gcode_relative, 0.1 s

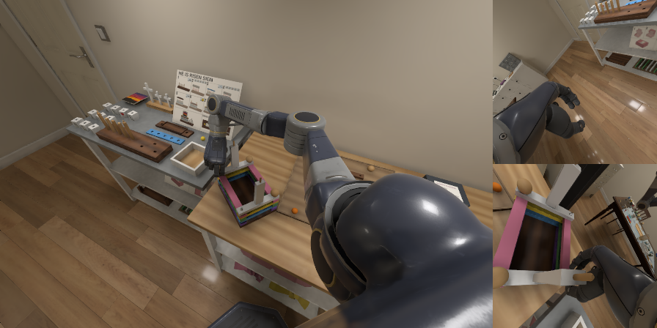R 555 -235 123, 18 2 -98, -80 58 -14, 30, tips 15 24 124, 24 69 126, 6 70 125, -10 40 66, -21 39 60. L 385 410 251, 0 0 -100, -99 -17 0, 32, tips 15 -23 124, 23 -70 125, 7 -70 125, -10 -40 66, -22 -39 59. Base. Head -34 46. Camera 100 -45 651, 57 -39 -72, -56 -83 0

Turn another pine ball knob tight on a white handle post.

T1 G91 G1 X0.6 Y0.3 Z-0.1 A-0.1 B-0.2 C0.1 S20.2
T1 M100 (thumb) -0.1 2.5 0.0
T1 M100 (index) 0.0 -3.0 0.0
T1 M100 (middle) 0.0 -2.4 0.0
T2 G91 G1 X0.0 Y0.0 Z0.0 A0.0 B0.0 C0.0 S32.2
